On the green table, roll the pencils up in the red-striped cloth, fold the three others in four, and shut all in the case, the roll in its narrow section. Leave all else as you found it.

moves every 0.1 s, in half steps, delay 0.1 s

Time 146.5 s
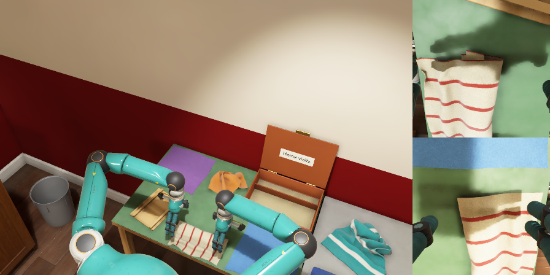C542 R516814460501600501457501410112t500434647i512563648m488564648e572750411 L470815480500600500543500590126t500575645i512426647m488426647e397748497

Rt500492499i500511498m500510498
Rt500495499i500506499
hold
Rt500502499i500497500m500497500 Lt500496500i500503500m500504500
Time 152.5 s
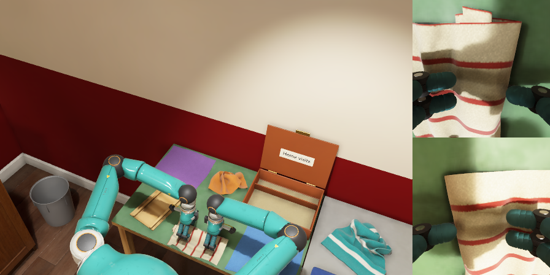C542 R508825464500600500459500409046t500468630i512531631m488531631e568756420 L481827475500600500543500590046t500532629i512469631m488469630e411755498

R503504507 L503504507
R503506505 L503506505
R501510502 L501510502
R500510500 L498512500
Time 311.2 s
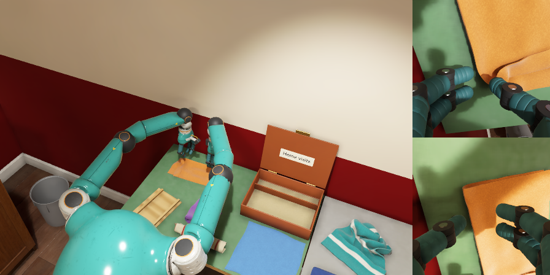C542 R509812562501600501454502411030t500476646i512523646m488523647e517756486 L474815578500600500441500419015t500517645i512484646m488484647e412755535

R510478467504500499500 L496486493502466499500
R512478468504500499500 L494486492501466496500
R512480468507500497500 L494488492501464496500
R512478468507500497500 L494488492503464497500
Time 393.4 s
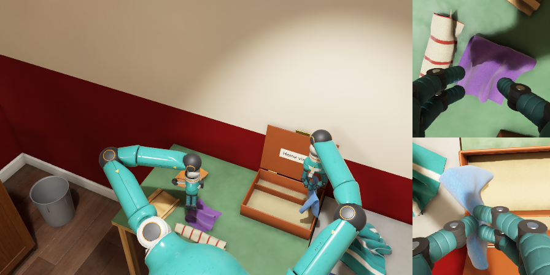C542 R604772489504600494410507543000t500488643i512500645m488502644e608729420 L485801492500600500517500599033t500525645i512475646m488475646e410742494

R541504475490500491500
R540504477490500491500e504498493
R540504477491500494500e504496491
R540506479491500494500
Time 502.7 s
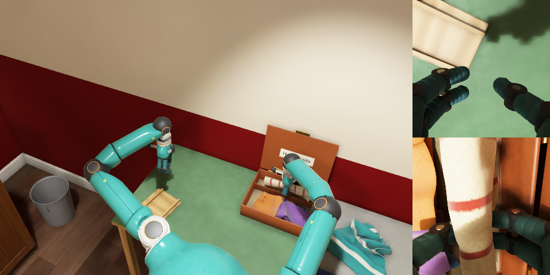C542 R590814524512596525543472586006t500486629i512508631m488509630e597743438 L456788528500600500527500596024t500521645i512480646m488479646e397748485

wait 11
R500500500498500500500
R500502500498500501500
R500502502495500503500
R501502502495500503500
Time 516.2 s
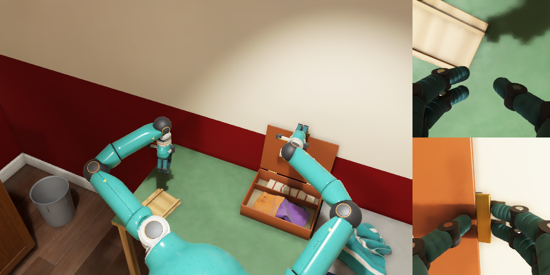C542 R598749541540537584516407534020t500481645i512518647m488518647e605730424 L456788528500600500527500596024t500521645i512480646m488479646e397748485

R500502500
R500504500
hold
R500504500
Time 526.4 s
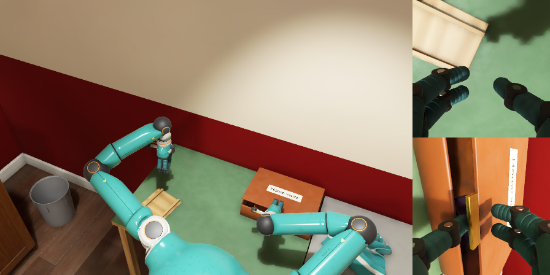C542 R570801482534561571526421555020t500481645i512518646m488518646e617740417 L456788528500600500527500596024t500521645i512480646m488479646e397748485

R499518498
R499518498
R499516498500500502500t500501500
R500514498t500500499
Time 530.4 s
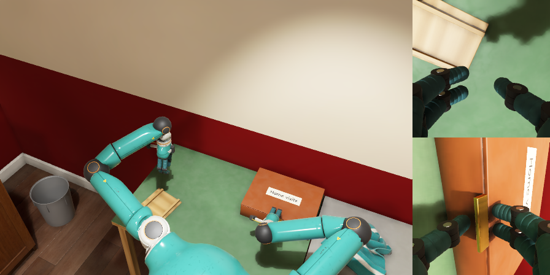C542 R570812480533562571527422556028t500477646i512522647m488522647e617747421 L456788528500600500527500596033t500526645i512476646m488475646e397748485

R491492477488500505500t500475500i500530499m500529499 L497496493t500526500i500474500m500474500
R489490475484500508500t500476500i500525500m500525500 L497496493t500522500i500478500m500478500
R491486477480500508500i500516500 L496496491
R494480480480500508500m500507500 L496494491t500506500i500493500
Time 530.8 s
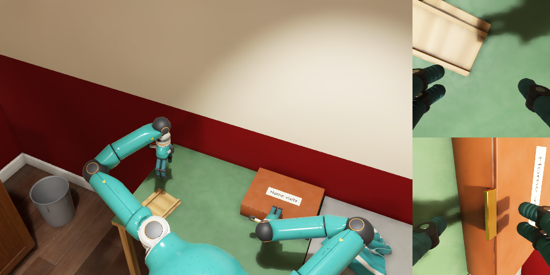C542 R568810475530571563530430565085t500449646i512551647m488551647e617743418 L455787526500600500527500596085t500552646i512450647m488449647e396748484

R496472483479500509500i500502500 L496494493
R500466484479500509500 L497496493
R501464486479500509500 L497496493
R501466486479500509500 L497496493
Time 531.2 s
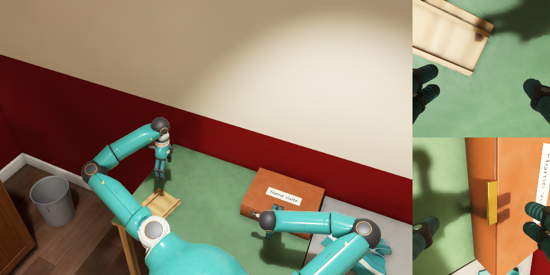C542 R567803471524582551535443575089t500447646i512553647m488553647e619737411 L454786525500600500527500596089t500554646i512447647m488447646e395748483

R501466486479500509500 L496496493
R501466486479502509500e504478476 L496496493
R504466484482500508500e499478477 L496496493
R504466482482500508500 L496494491
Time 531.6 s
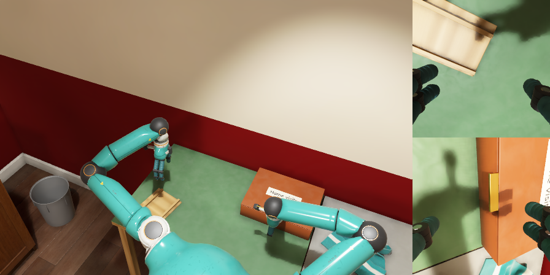C542 R567796467518591538539457582090t500446646i512553647m488553647e620733406 L454785523500600500527500596089t500554646i512447647m488447646e394748482

R507466479482498508500 L496494491
R508464475484498507500 L496494491
R508466473484498507500 L496494491
R510466476484498507500 L496494491
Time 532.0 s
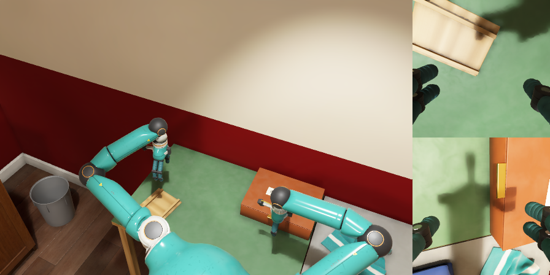C542 R568788461512596527539471587090t500446646i512553647m488553647e621731401 L453783521500600500527500596089t500554646i512447647m488447646e393749481

R509468478484498507500 L496494491
R507472479486498505500 L496496491
R506480485489498504500 L497498493
R504488491 L497498495
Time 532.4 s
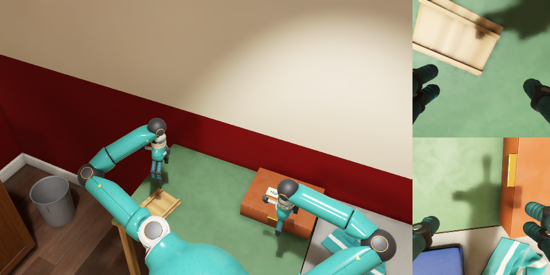C542 R570782457507598517539481590090t500446646i512553647m488553647e622730398 L452782519500600500527500596089t500554646i512447647m488447646e392749480

R503494497
R500498498498500500500
hold
hold
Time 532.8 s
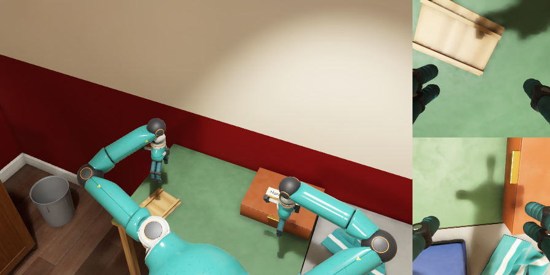C542 R570782456507598516539483591090t500446646i512553647m488553647e621730397 L452782519500600500527500596089t500554646i512447647m488447646e392749480

hold
hold
hold
hold
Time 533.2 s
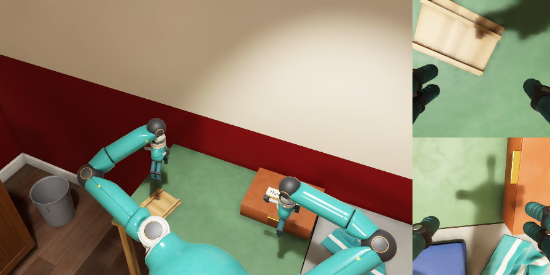C542 R570782456508598516539483591090t500446646i512553647m488553647e621730397 L452782519500600500527500596089t500554646i512447647m488447646e392749480

hold
hold
hold
hold
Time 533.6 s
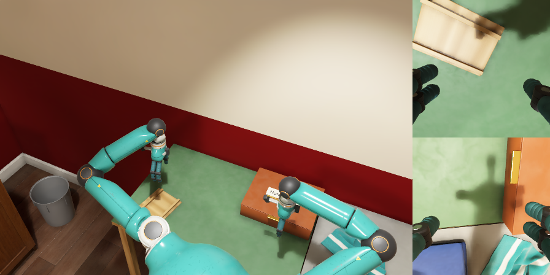C542 R570782456508598516539483591090t500446646i512553647m488553647e621730397 L452782519500600500527500596089t500554646i512447647m488447646e392749480

done
